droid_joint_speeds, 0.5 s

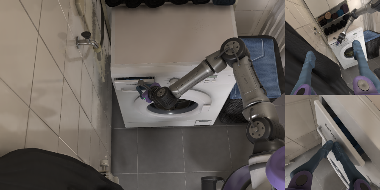R joints 44 82 -73 107 -158 61 99, 470 -577 54, 52 -52 -68, -71 -71 0, 0. L joints 44 22 -16 109 -72 74 -45, 447 61 397, -6 -100 -7, -98 8 -20, 100. Torso joints 170. Camera 424 41 1458, 2 -38 -92, -100 2 -3

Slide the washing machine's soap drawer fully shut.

[-0.02, 0.05, 0.01, -0.12, 0.05, -0.17, -0.07, 1.00, 0.00, 0.00, -0.01, 0.00, 0.00, 0.00, 0.00, 0.00, 0.000]
